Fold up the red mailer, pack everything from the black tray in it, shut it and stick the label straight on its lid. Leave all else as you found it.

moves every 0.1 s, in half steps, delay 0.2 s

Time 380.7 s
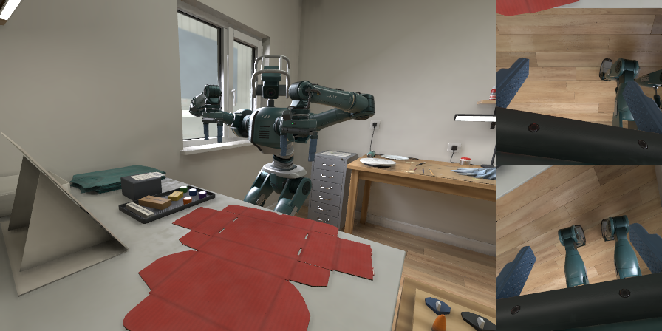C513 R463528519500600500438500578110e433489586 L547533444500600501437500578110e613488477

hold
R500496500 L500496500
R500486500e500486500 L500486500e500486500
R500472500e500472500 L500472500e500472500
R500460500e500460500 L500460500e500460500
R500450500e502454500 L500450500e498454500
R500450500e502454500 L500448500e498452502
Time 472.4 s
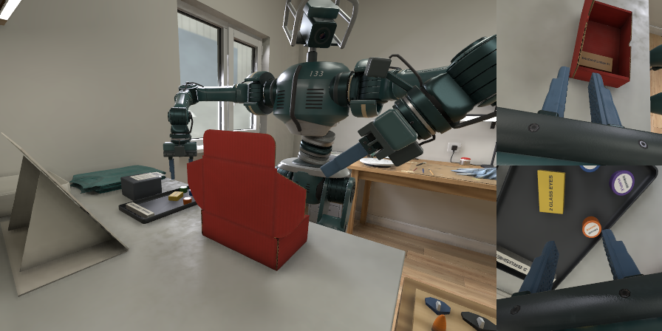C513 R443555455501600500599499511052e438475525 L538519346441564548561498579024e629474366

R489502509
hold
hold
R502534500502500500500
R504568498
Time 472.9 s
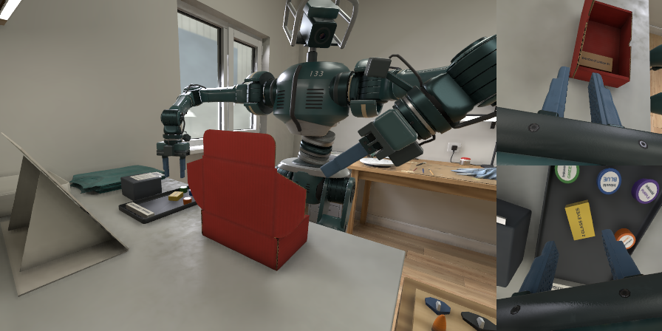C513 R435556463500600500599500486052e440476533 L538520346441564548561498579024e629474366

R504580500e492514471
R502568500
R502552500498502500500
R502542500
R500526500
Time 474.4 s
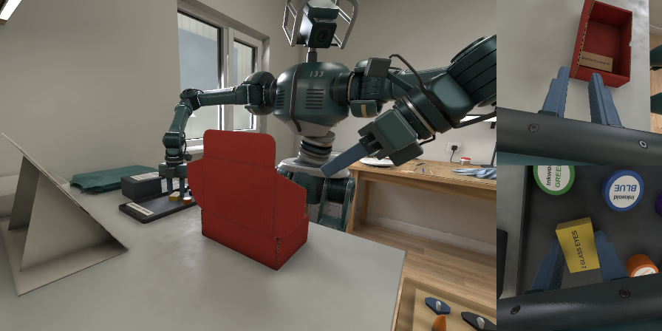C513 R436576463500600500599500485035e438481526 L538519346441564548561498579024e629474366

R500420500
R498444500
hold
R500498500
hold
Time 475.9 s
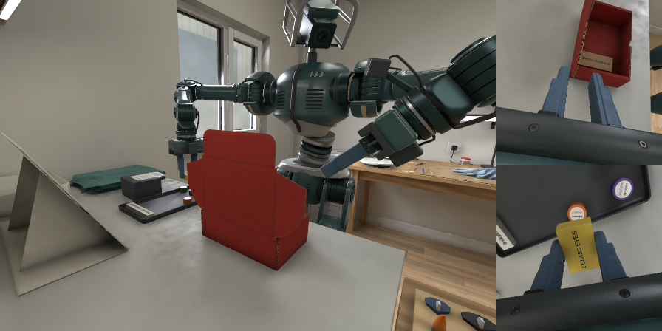C513 R453551445500600501568499573035e437473513 L538520346441565548561498579024e629475366

R575500422500402500500e520498399
R580500428500404500500e526498404 Le498492498
R582500431500404498500e529502412
R584500433498404498500e537504411
R584502431498406500500
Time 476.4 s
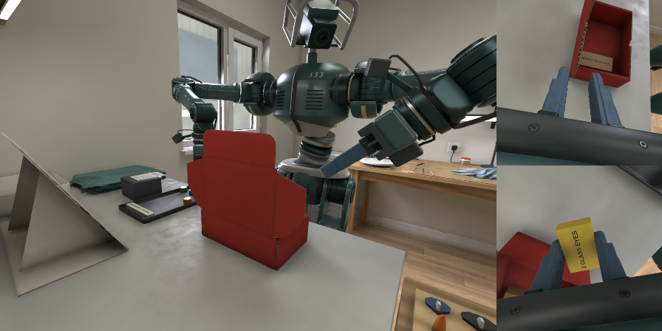C513 R472551424500600501486499599035e441473487 L538520346441564548561498579024e629474366

R571508421498424500500
R552522413500446500500
R529562428500472500500
R512596452
R501594480
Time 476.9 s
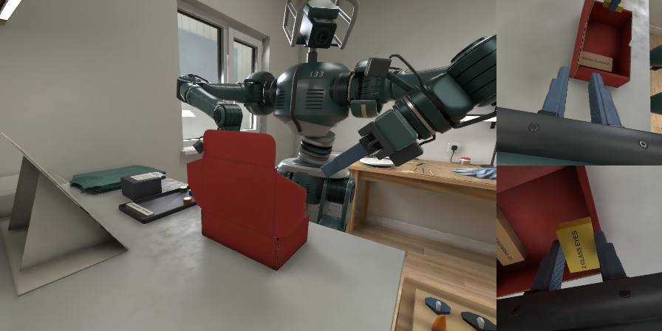C513 R491554404500600501424499565035e453476463 L538519346441565548561498579024e629474366

R497570494
R496552500
R498542500498500500510
R498524500500500498508
R498508500
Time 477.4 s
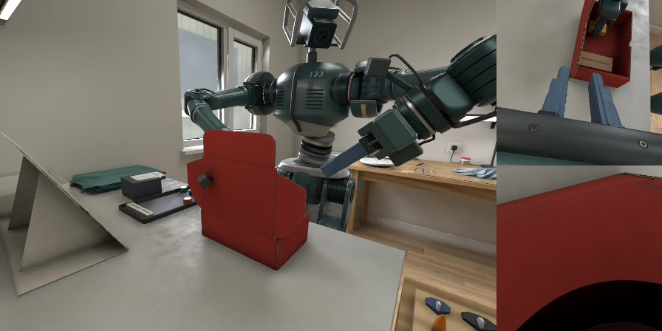C513 R493573397500600501421499561035e460489457 L538519346441565548561498579024e629474366

hold
R500494502
R500464502
R498426502
R491394507498504502500
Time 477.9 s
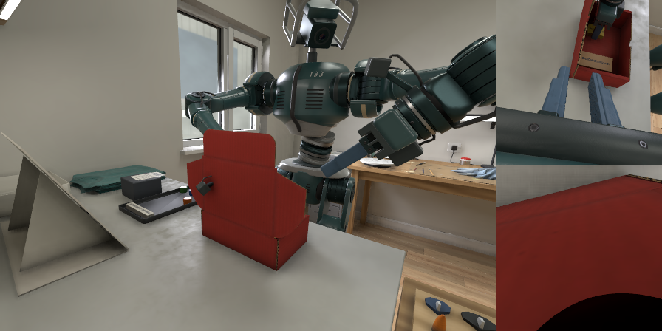C513 R492576397501600501421500561043e461491457 L538519346441564548561498579024e629474366

R480386521500510502500
R454420554502528500500e449440559
R426464586502546500500
R408492604500556500500
R408498606500556500500
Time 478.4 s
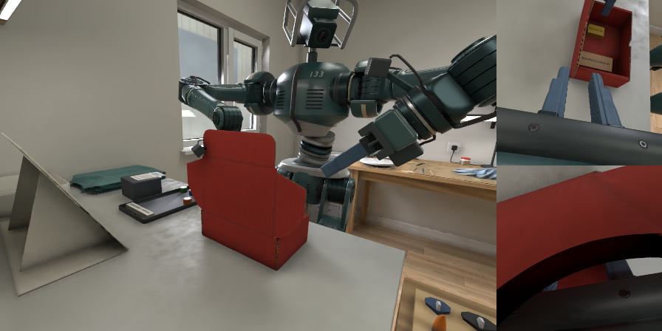C513 R488553403500600500427500568043e452476464 L538519346441564548561498579024e629474366

R411504608502556500500
R411510608502556500500
R412516606502554500500
R420518601502552500500
R438516582500542500500e495502593
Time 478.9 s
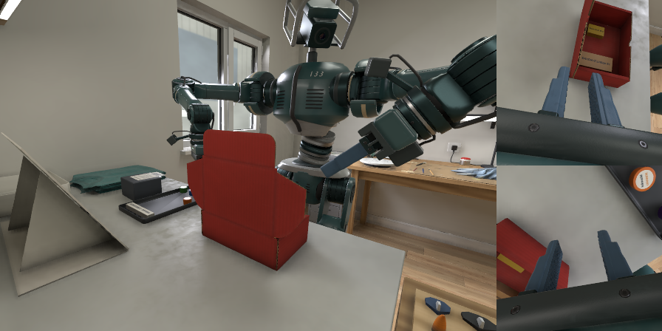C513 R465553430500600500469500595043e438474496 L538520346441564548561498579024e629474366

R455512558500530500500e500500564
R475508529e500500530
R491504509502506500500
hold
hold
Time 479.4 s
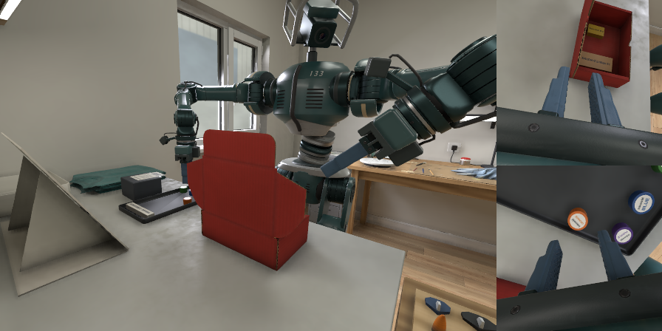C513 R450556449500600500502500600043e437475518 L538520346441564548561498579024e629473366

hold
hold
R498536500
R498570498
R498578500500498500500
R498564498
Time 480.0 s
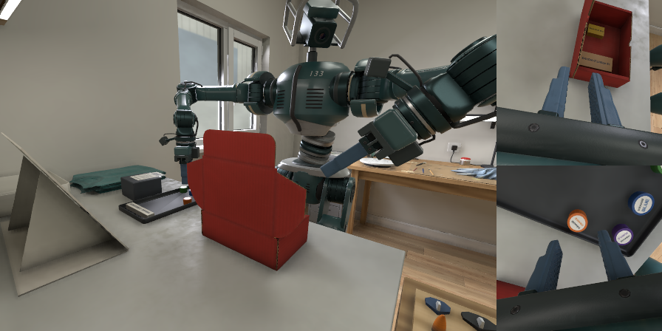C513 R450559449500600500503500600043e437476517 L538519346441564548561498579024e629473366

R500552500
R500544500
R500526500
R500512500
hold
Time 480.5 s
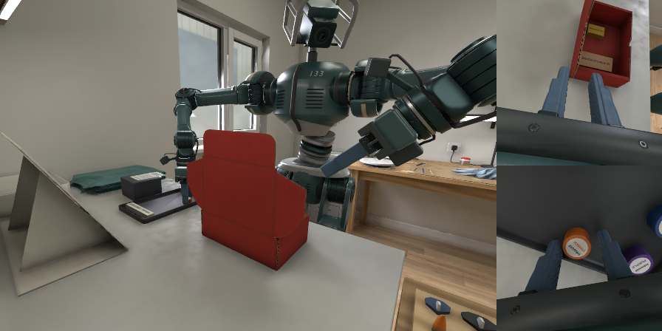C513 R450575449500600500502500600043e437483512 L538519346441565548561498579024e629473366

R500498500500500500483
hold
hold
R500500500
R500498500
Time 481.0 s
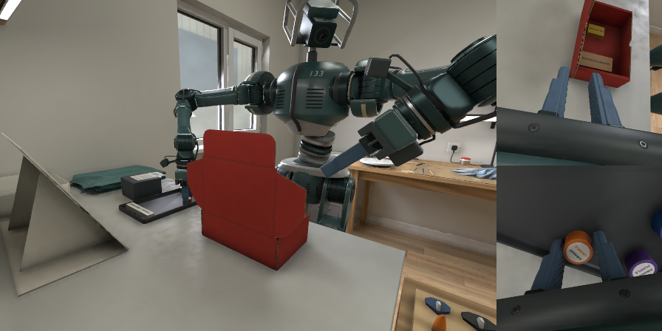C513 R450576449500600500502499600031e437483511 L538519346441564548561498579024e629473366

R500480500
R500456498e498476512
R500430498e498464514
R500420498
R500444500
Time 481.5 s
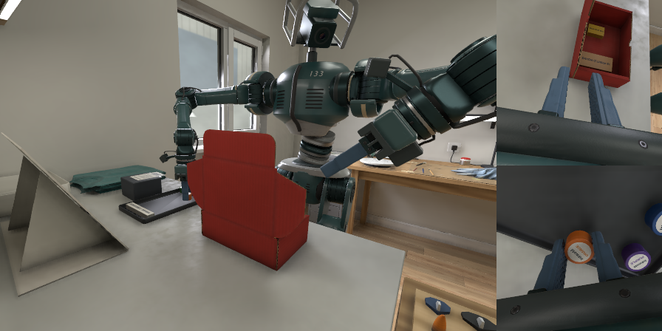C513 R450570449500600500502500600030e437481513 L538520346441564548561498579024e629474366

R500480500500500500500
hold
hold
R530466480500482500500
R559436456500462500500
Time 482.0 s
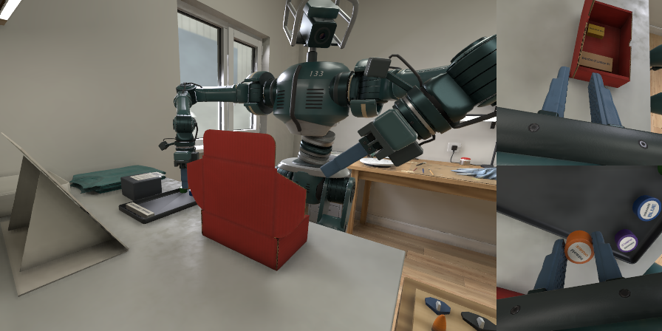C513 R450561449500600500502500600030e437476516 L538520346441564548561498579024e629473366

R573446420500452502500
R576478396502450500500
R587496390502450500500e522496366
R600500399498452500500e534498371
R612500410498452500500e545500377
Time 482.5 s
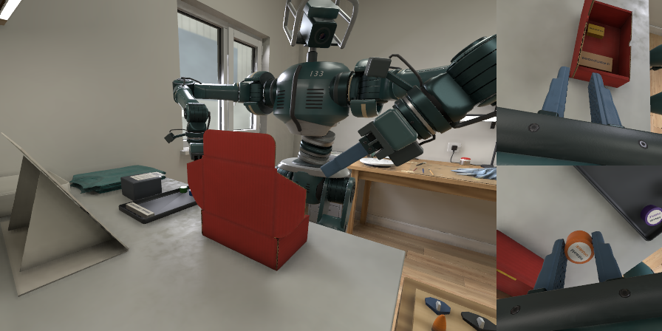C513 R465552430500600501467499594030e438473499 L538520346441565548561498579024e629473366

R614500413498452498500
R614498411500452498500
R610504410500454498500
R584520399498466500500
R553542395498480500500
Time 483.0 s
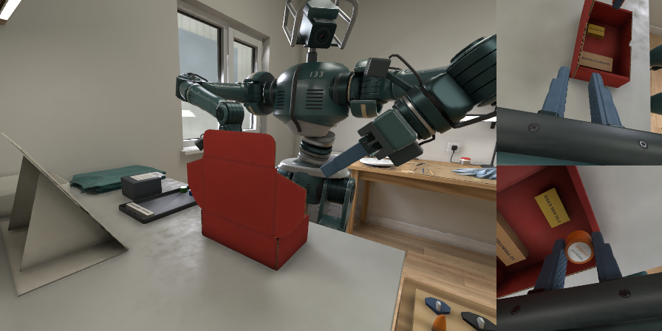C513 R494552406500600501430499571030e451474467 L538519346441565548561498579024e629474366

R523574429
R506592471
R496582497
R494558501
R496544500
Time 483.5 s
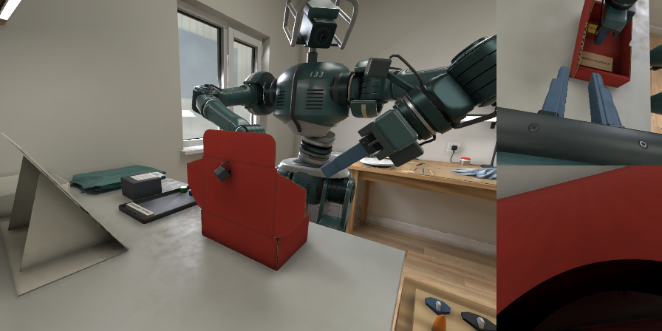C513 R504567389500600501421499561030e469486449 L538520346441565548561498579024e629474366

R500536500500500500510
R500522500500500500508
hold
hold
R498492500
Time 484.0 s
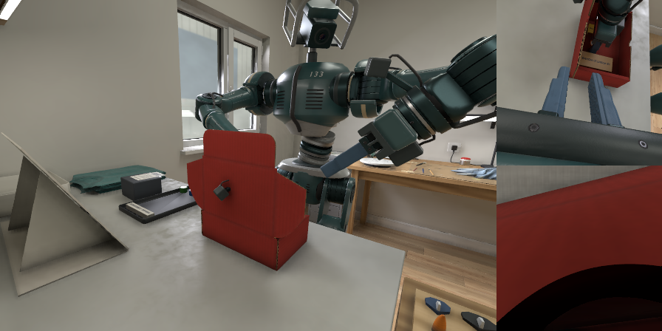C513 R504577389500600500421500561038e471492449 L538519346441564548561498579024e629474366

R498458500
R496418502
R486390514500502500500
R470388532500504500500
R437424562500506500500
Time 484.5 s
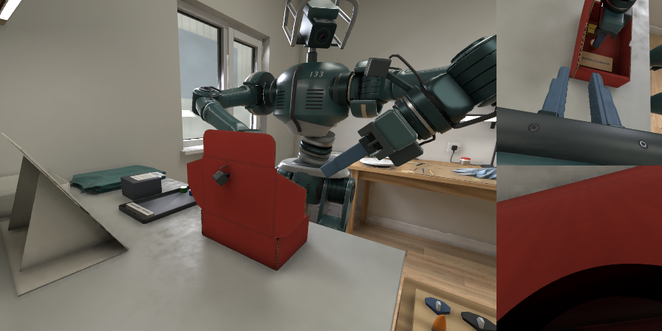C513 R503565389500600500421500561038e469487449 L538519346441564548561498579024e629474366

R411470592502508500503e414462589
R395496608502510500500
R395500612502512500500
R399500615502512500500
R408504622502512500500
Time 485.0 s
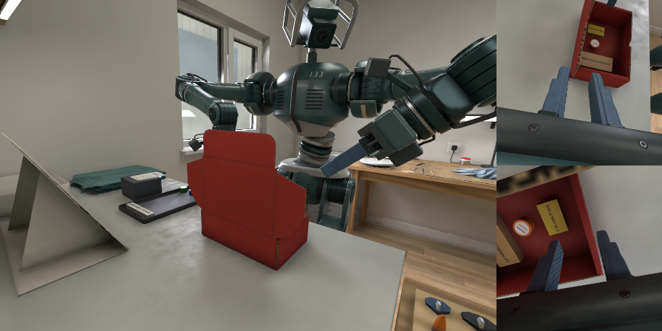C513 R484552409500600499425500567041e450475468 L538520346441564548561498579024e629474366

R426508630502512500500
R443514638502512500500
R458518644502510500500e489498651
R467518641502510500500
R478516616500508500500
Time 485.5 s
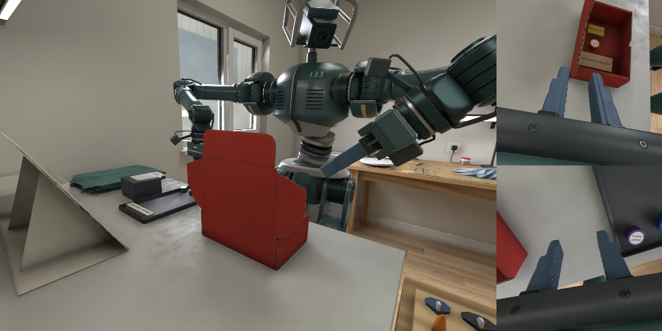C513 R464553443500600500433500574041e437474504 L538519346441564548561498579024e629474366

R484512585502506502500
R492508545502504502500
hold
hold
hold
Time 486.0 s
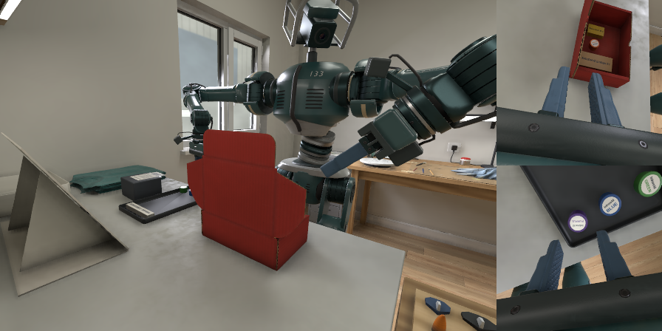C513 R460556465500600500437500578041e440475532 L538519346441564548561498579024e629474366

R500536498
R501570496
R502578498500500498500
R502564498
R502552500
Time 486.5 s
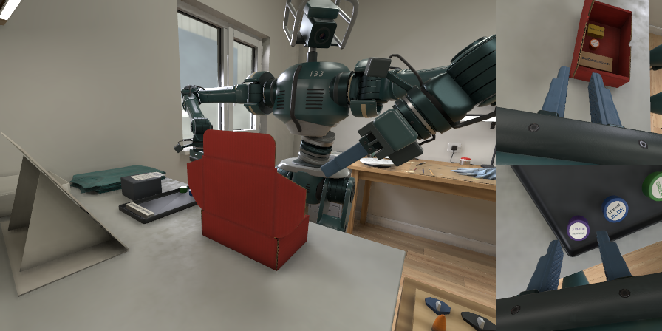C513 R460565465500600500437500578041e439477529 L538519346441565548561498579024e629474366

R500544500
R500526500
R500510500
hold
R500500500500500500485
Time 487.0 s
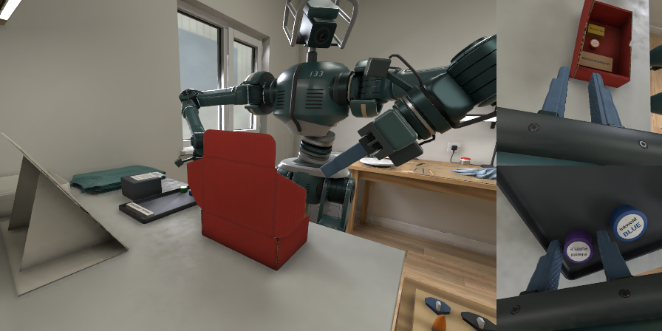C513 R460576465500600500437500578041e438482524 L538519346441565548561498579024e629474366

hold
hold
hold
R500496500
R500478500e499484506
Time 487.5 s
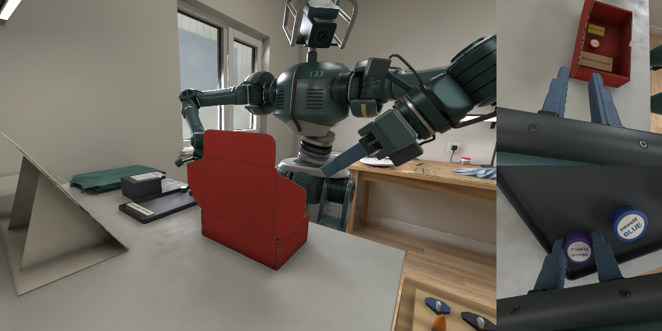C513 R460576465500600500437500578030e438482524 L538519346441564548561498579024e629474366

R500456500
R500430500
R498420500
R498444500
hold
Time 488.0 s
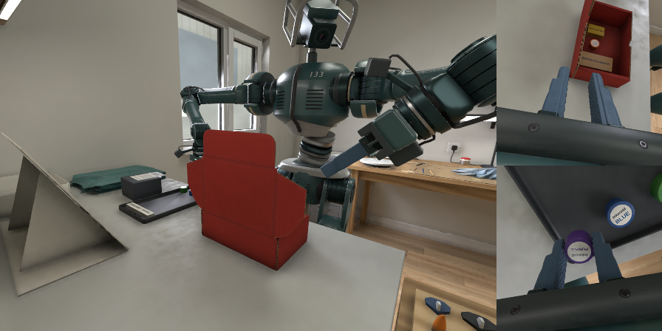C513 R460566465500600500437500578030e438478527 L538519346441564548561498579024e629474366

hold
hold
R525464475500496500500
R546434446500490500500
R538446403500488502500
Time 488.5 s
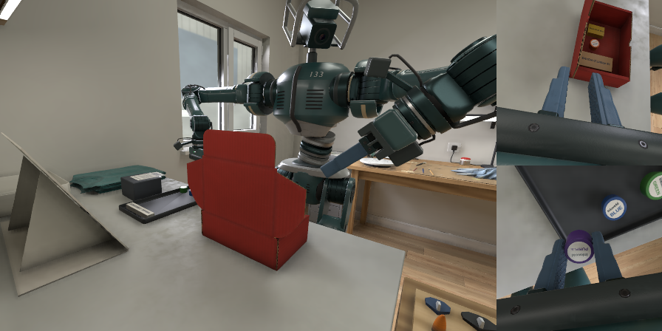C513 R461560465500600500437500578030e439476530 L538519346441564548561498579024e629474366

R524480370502488500500e492482354
R537498358500488498500e505490344
R562500365498488500500
R591500386498488500500
R608498400498488500500
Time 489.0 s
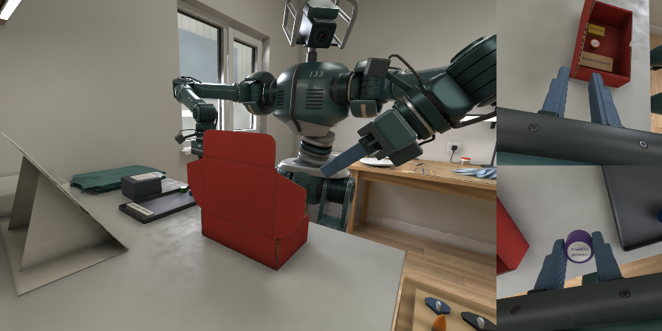C513 R471552435500600501429500571030e437472501 L537520346441565548561498579024e629474366

R617500407498488500500
R619502407498490500500e571510378
R613514405500492498500e584516385 Le500496500
R599532407498494498500
R563568436
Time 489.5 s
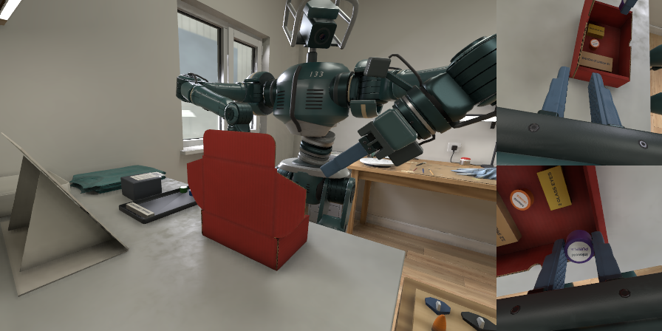C513 R500552409500600501422499563030e451475466 L538519346441565548561498579024e629474366

R525596471498498500500
R503592494
R498566500
R498546500
R498538500500500500510
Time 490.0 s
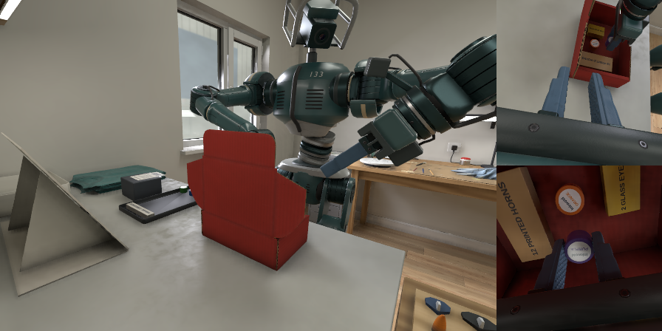C513 R511570397500600501421500561030e467486451 L538519346441565548561498579024e629473366

R498524500500500500508
R498510500
hold
R498494500
R498462500
